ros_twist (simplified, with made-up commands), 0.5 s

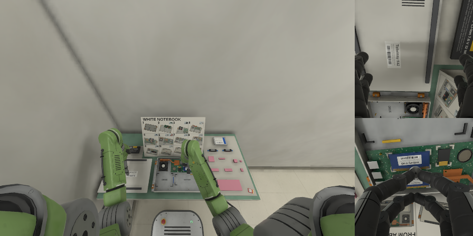R 421 -66 69, 14 -2 -99, 6 100 -1, 3, tips 19 -6 146, 18 14 147, -18 5 145, -18 -5 145. L 407 304 117, 0 0 -100, 100 0 0, 126, tips 18 74 147, 18 -74 147, -18 -74 147, -18 74 147. Base. Camera 112 1 826, 68 0 -74, 0 -100 0

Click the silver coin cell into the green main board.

right_twist: {linear: {x: -0.020, y: 0.154, z: -0.011}, angular: {x: 0.00, y: 0.00, z: 0.11}}
right_gripper: {position: 0.000}
right_thumb: {thumb_x: 0.000, thumb_y: 0.000, thumb_z: 0.000}
right_index: {index_x: 0.000, index_y: 0.000, index_z: 0.000}
right_middle: {middle_x: 0.000, middle_y: 0.000, middle_z: 0.000}
right_ring: {ring_x: 0.000, ring_y: 0.000, ring_z: 0.000}
left_twist: {linear: {x: 0.000, y: 0.001, z: -0.001}, angular: {x: 0.00, y: 0.00, z: 0.00}}
left_gripper: {position: 0.126}
left_thumb: {thumb_x: 0.000, thumb_y: 0.000, thumb_z: 0.000}
left_index: {index_x: 0.000, index_y: 0.000, index_z: 0.000}
left_middle: {middle_x: 0.000, middle_y: 0.000, middle_z: 0.000}
left_ring: {ring_x: 0.000, ring_y: 0.000, ring_z: 0.000}
cmd_vel: {linear: {x: 0.000, y: 0.000}, angular: {z: 0.000}}
